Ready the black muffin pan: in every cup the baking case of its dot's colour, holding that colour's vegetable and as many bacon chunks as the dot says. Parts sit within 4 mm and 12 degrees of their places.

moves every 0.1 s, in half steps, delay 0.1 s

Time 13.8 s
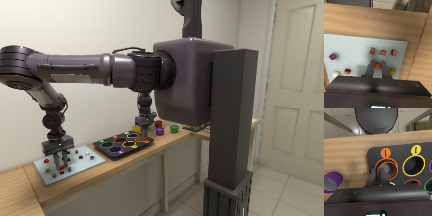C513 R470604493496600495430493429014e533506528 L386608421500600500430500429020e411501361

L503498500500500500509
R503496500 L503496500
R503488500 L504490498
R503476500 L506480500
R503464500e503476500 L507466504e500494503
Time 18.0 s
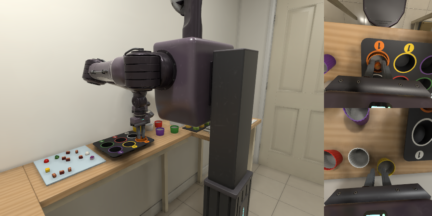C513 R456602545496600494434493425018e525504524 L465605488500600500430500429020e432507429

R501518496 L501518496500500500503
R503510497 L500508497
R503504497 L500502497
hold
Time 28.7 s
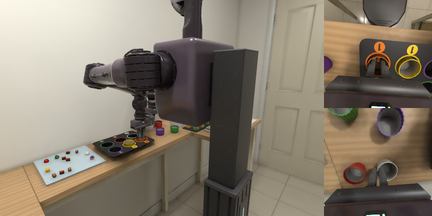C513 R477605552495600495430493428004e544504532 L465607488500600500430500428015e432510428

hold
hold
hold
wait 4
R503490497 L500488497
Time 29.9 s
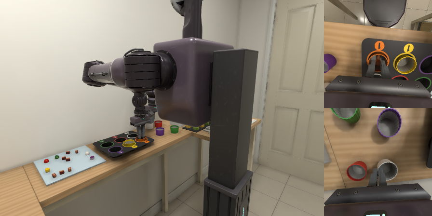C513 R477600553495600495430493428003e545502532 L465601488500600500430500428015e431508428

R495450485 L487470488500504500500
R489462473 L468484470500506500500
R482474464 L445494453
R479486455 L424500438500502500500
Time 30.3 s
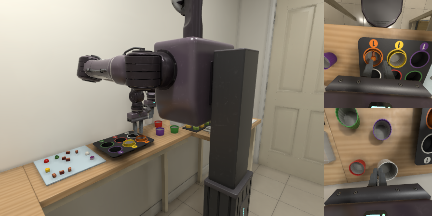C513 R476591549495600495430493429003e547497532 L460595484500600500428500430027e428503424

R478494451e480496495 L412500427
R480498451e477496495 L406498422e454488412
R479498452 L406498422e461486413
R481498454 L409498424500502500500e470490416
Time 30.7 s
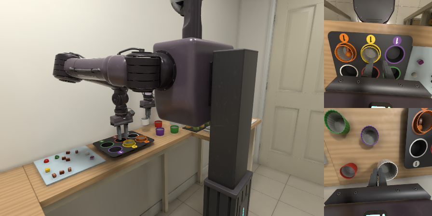C513 R470590538495600495430493429003e543496531 L438596466500600500428500431027e414500402

R481498454 L408500423e475492413
R481498454 L406500422500502500500e482492414
R479500452 L406500422500504500500
R479498452 L406498422
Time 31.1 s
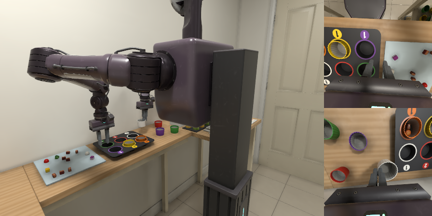C513 R466590529495600495430493428003e540496530 L420596452500600500426500432027e410499386

R481498454 L406498422499502501500
R481498454 L408498423499504501500e501498441
R481498454 L408498426e504492449
R479500455 L409500424500502500500
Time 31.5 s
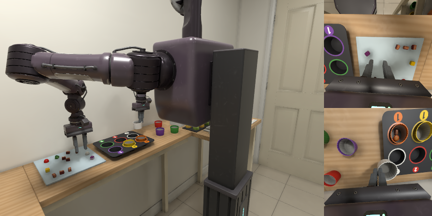C513 R461589519495600495430493428003e535497529 L399596435500600500425500434027e410499369

R482502455 L411500426500504500500
R483502459 L416502431
R486510465 L428508439499502501500
R492516476 L449514457499502501500
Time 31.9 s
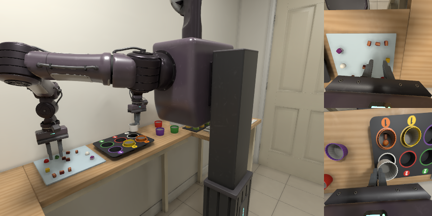C513 R456590510495600495430493428003e530498526 L379597419500600500424500436027e411499359

R497520486 L473518477
R500518494 L490516490
R503514500e487500493 L500510497
Re493496496 L503504500
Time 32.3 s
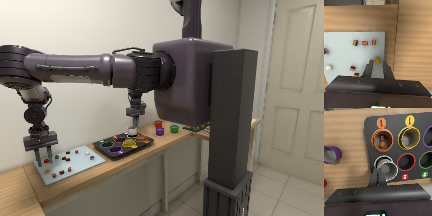C513 R455595507495600495430493429003e527501525 L373601415500600500423500436027e411501358

R504500498 L503500500
hold
hold
hold
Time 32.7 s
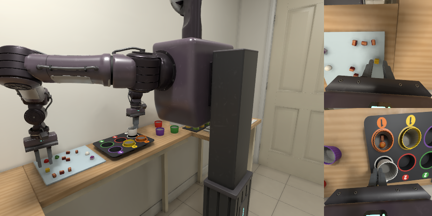C513 R455595507495600495430493428003e526500525 L373601415500600500423500436027e411501358

hold
L504498501
R504500501 L507498504e497494511
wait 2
R504498501
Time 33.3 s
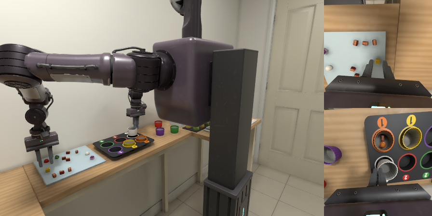C513 R455595507495600495430493428003e527500525 L373601415500600500423500436027e411500359

hold
R503500500
R501506501 L503502500500504500500
R501516501 L503506500500510500500
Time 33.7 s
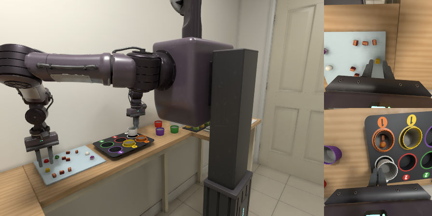C513 R455596508495600495430493428003e527500525 L373601415500600500423500437027e411500359

R503524500 L503512497500512500500
R503530500 L503518497500510500497
R503528500 L504522498500506500496
R503522500500500500511 L503522500
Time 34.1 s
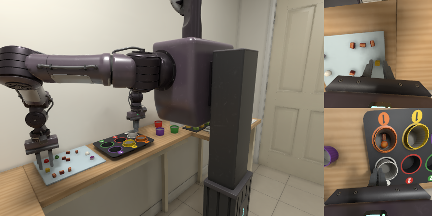C513 R455602508495600495430493429003e525504525 L373606415500600500418500443027e411502360

R503512500 L503516500
R503506500 L503508500
R503502500 L503500500501500501497
hold
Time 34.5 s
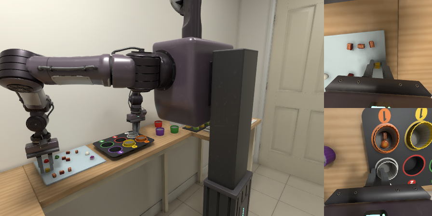C513 R455604508496600495430493428014e525505525 L373608415500600500418500443020e411503361

L503498500500500500497
hold
L503498500499500501497
hold
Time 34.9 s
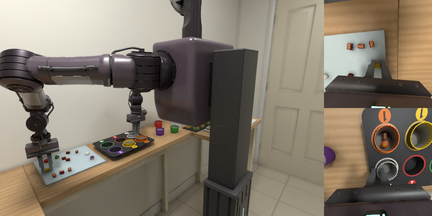C513 R455604508496600495430493428014e525505525 L373608415500600500418500443016e411503361

L504498498500500500500
hold
hold
R503488500 L503490500
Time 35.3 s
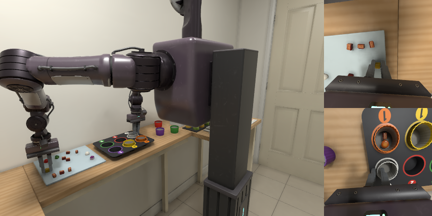C513 R455604508496600495430493428014e525505525 L373608415500600500418500443016e411503361

R503476500 L503480500
R503462500 L507464504
R504456498500500500504 L517454511500498500500
R507460504 L539450526500496500500
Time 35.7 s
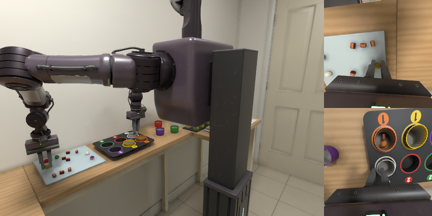C513 R455598508495600495431493428014e526503525 L374603416500600500418500443016e411501360

R512472514 L560454544500496500500e499480513
R525484535 L582464562500494500500e496480527
R538494556 L598474574500494500500
R550500578e544492517 L605486578500494500500
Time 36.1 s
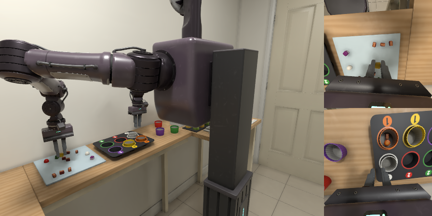C513 R459593515496600495430494428018e532500528 L391594428500600500421500439016e411497362

R557500591e550490517 L605496578500492500500
R563498596e556496517 L604500577500492500500
R563500596e553500514 L605500575500492500500
R562498595e546498510 L606498577500494500500
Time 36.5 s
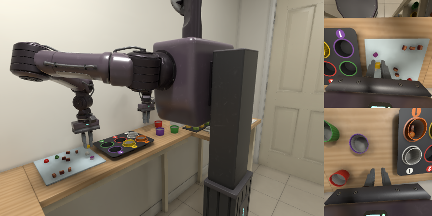C513 R472593536495600495430493428018e545498531 L414594446499600500424499435016e410497377

R563498596e536498506 L605498578501494499500
R560498596e527496504 L602498575501492499500
R560500593e520500502 L601498574500492500500
R556500586e510502501 L595502568500494500500
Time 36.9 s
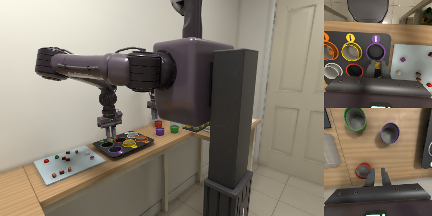C513 R484594554495600495431493428018e552497532 L434594461499600500427500431016e411498392

R550502575 L583506560501494499500
R534506552 L558508541
R520508528500502500500 L532510522501498499500
R507504510 L513510507
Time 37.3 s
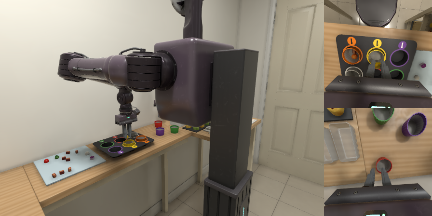C513 R493595569495600495430493429018e554498533 L449595473500600500430500429016e418501410

R501502499 L504506498
R500502494 L500502497
L500500497
hold
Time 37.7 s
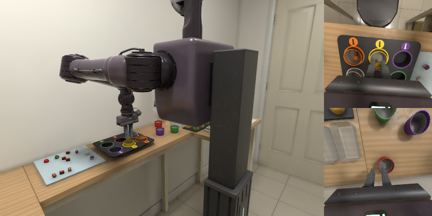C513 R494596570495600495430493429018e554499533 L450597473500600500430500428016e419502412

hold
hold
L498498496
R498496493 L497498494
R498496493 L497498494
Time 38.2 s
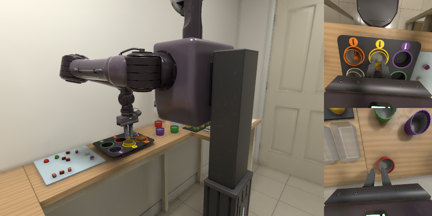C513 R494596570495600495430493429018e554499533 L450597473500600500430500429016e419502412

R500496494
hold
hold
R501502496 L500510497
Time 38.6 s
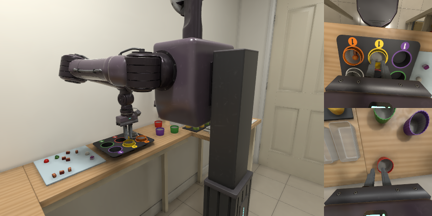C513 R493596570495600495430493429018e554499533 L450597473500600500430500429016e418502411

R501508496 L500522497
R498518496 L500532497
R498526496 L500538497
R498530496 L499536499e507514515
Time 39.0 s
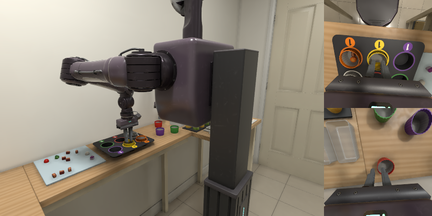C513 R493599569495600495430493429018e554500533 L450602473500600500430500429016e419505412

R501528496500500500482 L501528499500500500504e507508513
R500518497 L501516499e504512507
R501512496 L501508496e501512501
Le501504501
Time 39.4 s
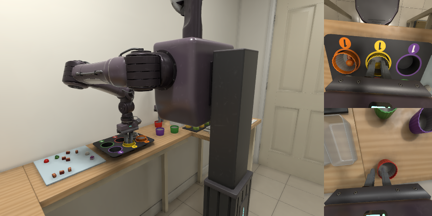C513 R493605569495600494430493429018e552503533 L450608473500600500430500429020e420508413

hold
L500500497
hold
hold
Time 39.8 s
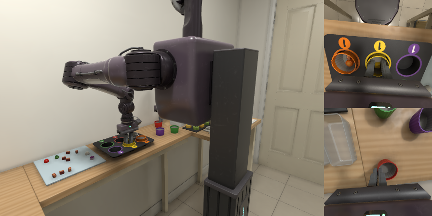C513 R493605569495600495430493429003e552503533 L450608473500600500430500429020e420508413

hold
R501490496 L501486496
R501478496 L503472494
R500462497 L503458494
R498452493 L501450496
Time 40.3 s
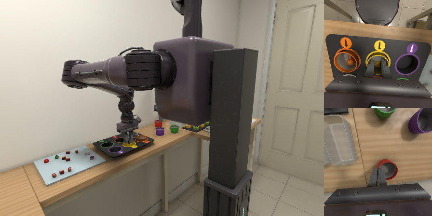C513 R493603569495600495430493429003e552502533 L450605473500600500430500428020e419507412

R492448482 L496454496500504500500
R482450469 L486468492500510500500
R466462446 L468484484500524500500e491476480
R450474422e479488496 L450494471500542500500
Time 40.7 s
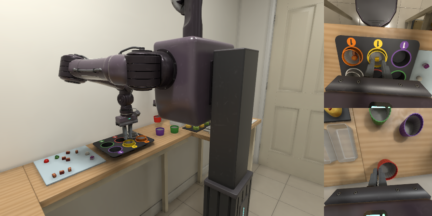C513 R490592565495600495430493429003e554497533 L448596472500600500426500433020e417501409

R438484408e466488495 L430498463500558500500
R434492401e456494494 L418498455500568500500
R434500398500498500500e452504493 L414500451500574500500
R434498398e442504489 L415498452500576500500
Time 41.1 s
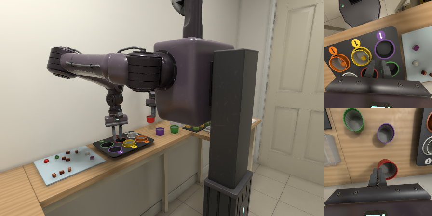C513 R476590545495600495430493429003e547496532 L432596464500600500404500472020e413495397

R435500400500500500500 L417500454500576500500
R435500400 L414500454500574500500
R435498400 L414498454501576501500
R435498400e424502469 L415498452501576501500
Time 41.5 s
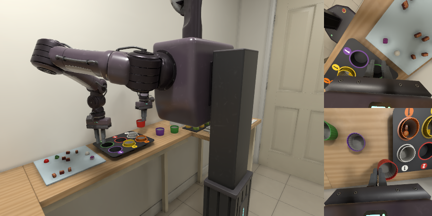C513 R463590526495600495430493429003e537497529 L415596456501600500402501521020e412492389

R434498401 L415498452499576501500e495504468
R437498404 L417498454499574501500e494520469
R443504409 L424504458500568500500e495518479
R450510422 L434508465500560500500e497518486
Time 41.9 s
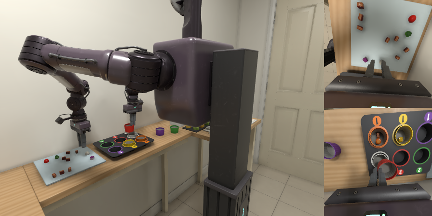C513 R447590502496600495430494429003e517498519 L394596444500600500434500575020e410493379

R466516446 L454514476500544503500e497520497
R482520469 L476518485500526503500
R495518487 L491516495500514500500
R503512497 L500512500
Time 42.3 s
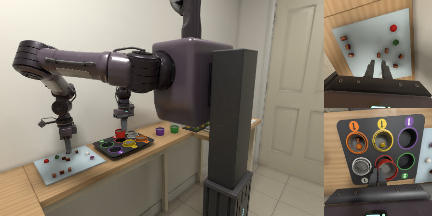C513 R440593492496600495430494429003e511500515 L385599440500600500456500590020e410496377

R503506500
L504500498
R503498500
hold
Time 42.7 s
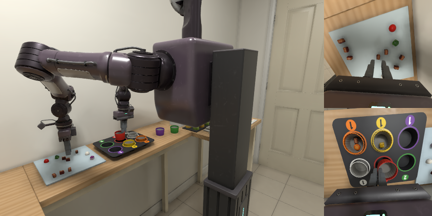C513 R439595491495600495430493429003e510502514 L384601440501600500459500591020e410496378

hold
hold
R506498503 L506498503
R507500504 L507496504
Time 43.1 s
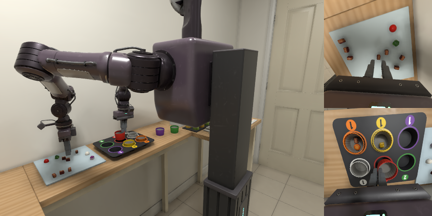C513 R439595492495600495430493429003e510501514 L384601440501600500459500591020e410496378

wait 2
L503498500
R503498500
hold
R504506501 L503502500
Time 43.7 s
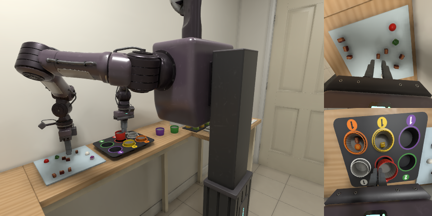C513 R440595492495600495430493429003e511501515 L385601440501600500459500591020e410496378

R504514501 L503506500
R501524501 L501514499
R501530501 L501520499500500503497
R503528500 L501522499
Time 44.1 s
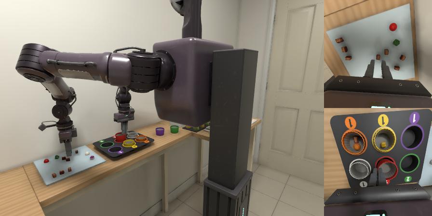C513 R440599492496600495430493429003e510503514 L385603440500600500459500591020e410497379

R503522500501500501511 L501522499500500500500
R503514500 L503516500500500500497
R504508498 L503508500
L503504500500500500497
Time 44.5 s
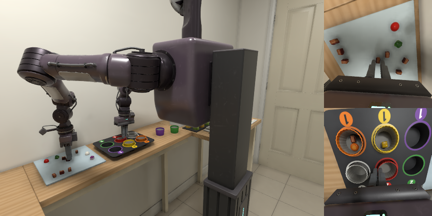C513 R440604492495600496430494429007e510506514 L384608440500600500459500591014e409500380

L503500500
hold
hold
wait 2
R503488500 L503492500
